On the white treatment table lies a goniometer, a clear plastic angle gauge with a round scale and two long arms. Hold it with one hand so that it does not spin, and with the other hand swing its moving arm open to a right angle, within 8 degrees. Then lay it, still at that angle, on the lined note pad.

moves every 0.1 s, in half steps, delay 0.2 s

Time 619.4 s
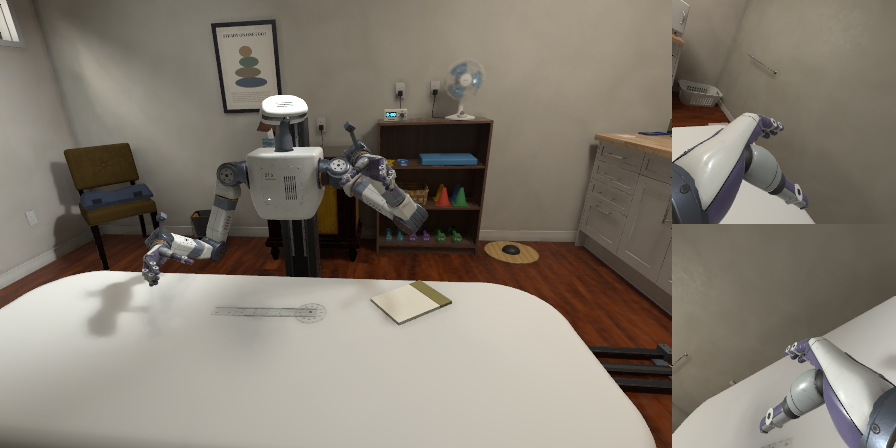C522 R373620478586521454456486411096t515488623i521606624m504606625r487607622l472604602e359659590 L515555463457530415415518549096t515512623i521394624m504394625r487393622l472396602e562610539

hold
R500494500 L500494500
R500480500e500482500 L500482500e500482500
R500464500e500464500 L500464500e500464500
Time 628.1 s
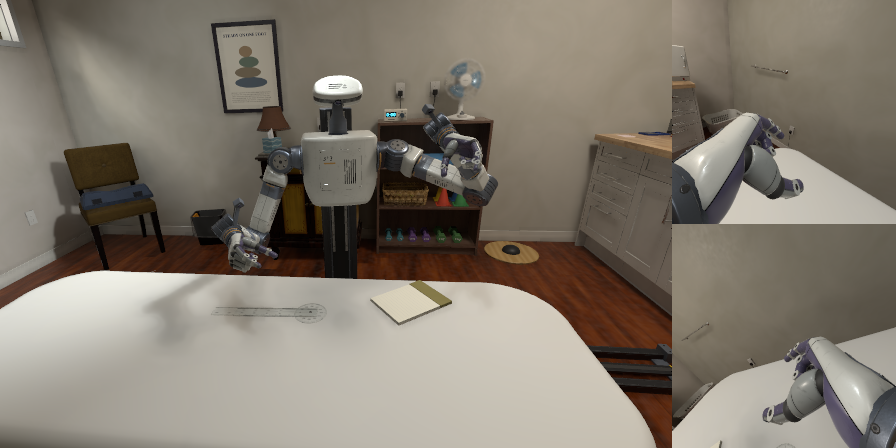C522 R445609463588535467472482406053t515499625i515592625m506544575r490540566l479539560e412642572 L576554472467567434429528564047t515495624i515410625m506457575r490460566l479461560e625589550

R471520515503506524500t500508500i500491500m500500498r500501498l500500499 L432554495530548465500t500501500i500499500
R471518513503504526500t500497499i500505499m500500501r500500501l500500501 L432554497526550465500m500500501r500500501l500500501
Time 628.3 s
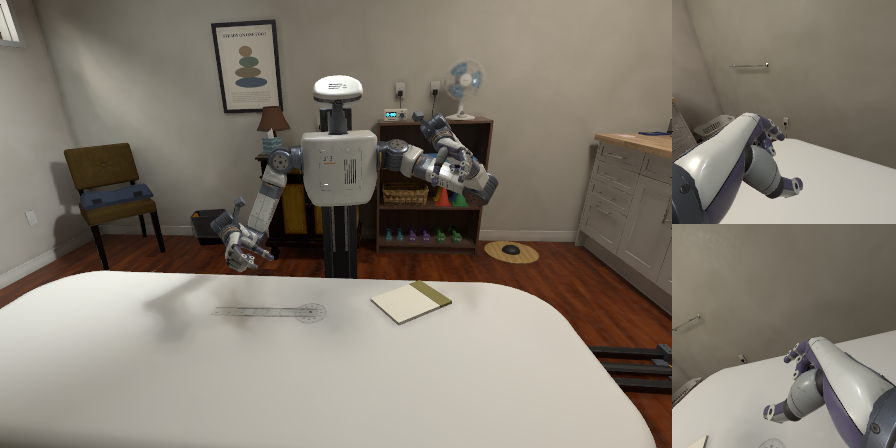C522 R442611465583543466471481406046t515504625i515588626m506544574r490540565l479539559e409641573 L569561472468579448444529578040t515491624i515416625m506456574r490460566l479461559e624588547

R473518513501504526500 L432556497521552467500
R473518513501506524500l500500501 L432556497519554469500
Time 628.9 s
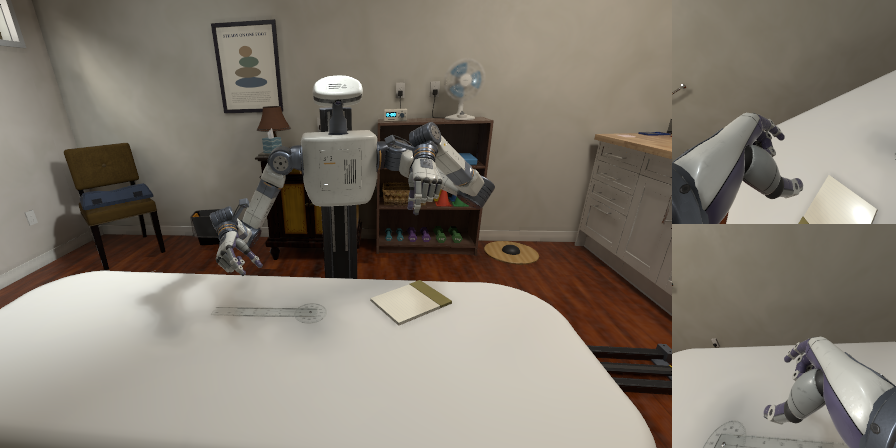C522 R433618469566565463472475407050t515502624i515592625m506544574r490540566l479539560e401638579 L548579473482597485507517598044t515494624i515413625m506456574r490460566l479461560e616587537

R475520513503504524500 L432558501507560478500
R473520513503506524500 L432558501505562480500
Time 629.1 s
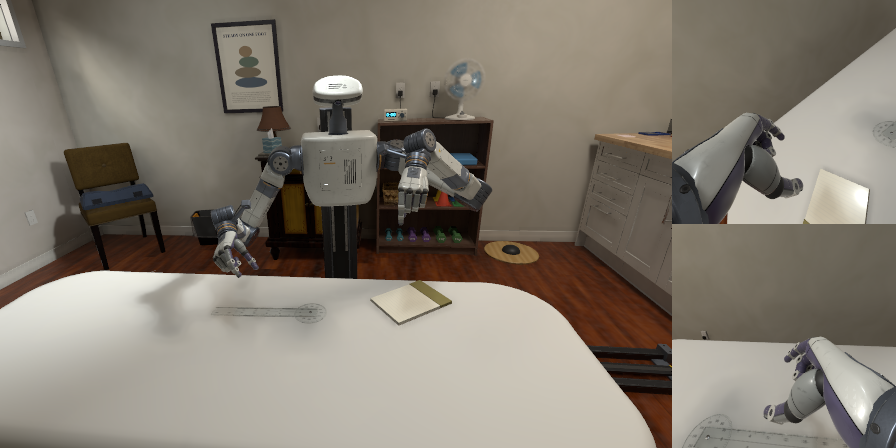C522 R429620470559572462472474408050t515502624i515592625m506544574r490540566l479539560e399637581 L540586473490599492530511595044t515494624i515413625m506456574r490460566l479461560e613588534

R473520515503506524500 L432558503501562484500
R473520513501506526500 L432558503499564486500
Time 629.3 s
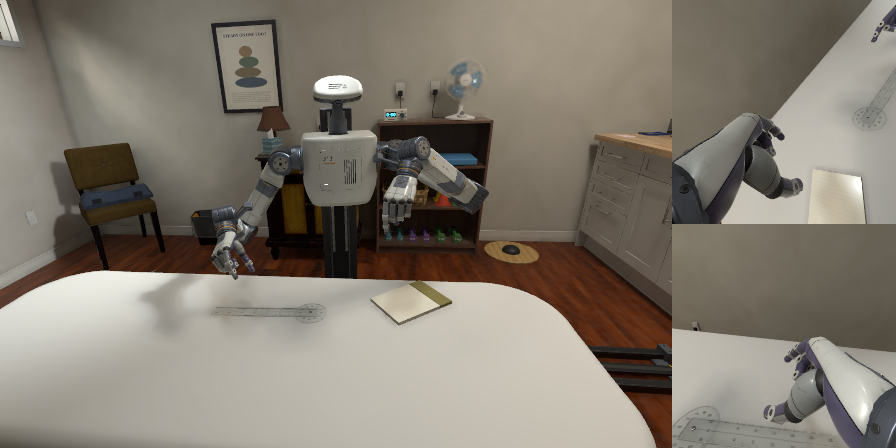C522 R426623471551577462473472408050t515502624i515592625m506544574r490540566l479539560e397636582 L533592473497600496551505586044t515494624i515413625m506456574r490460566l479461560e609589531

R473520513503504526500 L432560503499564488500
R475520513503504526500 L432558503496564490500
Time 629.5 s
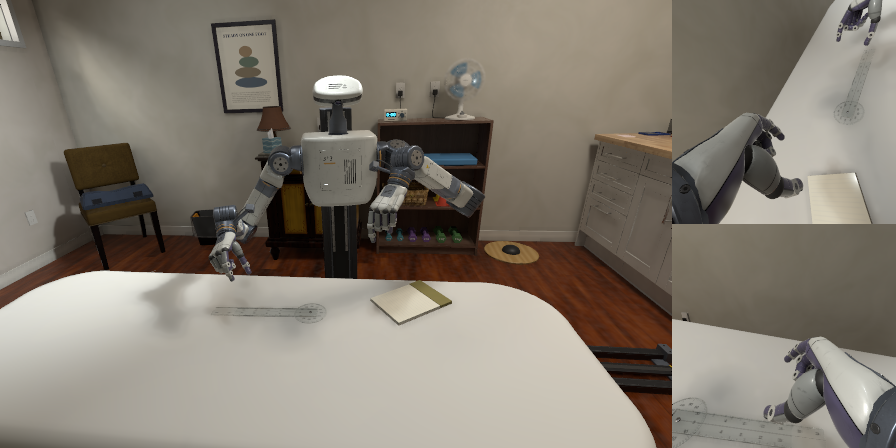C522 R423625473543582461474470408050t515502624i515592625m506544574r490540566l479539560e396635584 L526598474502600497570501571044t515494624i515413625m506456574r490460566l479461560e605591528

R475520513503506524500 L434558503492564492500
R475520513501506524500 L436558505490564496500
